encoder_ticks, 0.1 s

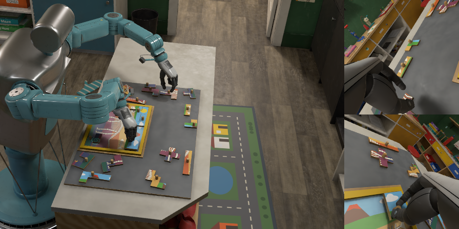R joints 124 18 -109 116 76 -102 147, 518 -113 52, 0 0 -100, 63 -77 0, 0, tips 15 37 124, 16 60 125, 7 43 68. L joints 106 57 -85 100 78 -56 18, 638 244 73, -1 -1 -100, -88 47 0, 13, tips 15 -27 125, 15 -67 126, 6 -43 74. Torso joints 97. Base. Camera 766 -1509 1271, -5 79 -61, 99 10 6
3464,2251,807,3365,2909,884,3717,0,15,37,124,16,60,125,7,43,68,3258,2697,1081,3191,2933,1406,2256,13,15,-27,125,15,-67,126,6,-43,74,97,0,0,2048

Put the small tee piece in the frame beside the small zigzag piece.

3464,2251,808,3366,2909,884,3717,0,15,41,123,16,55,124,7,43,68,3265,2644,1072,3150,2767,1327,2551,13,15,-27,124,15,-66,126,6,-44,73,97,0,0,2048
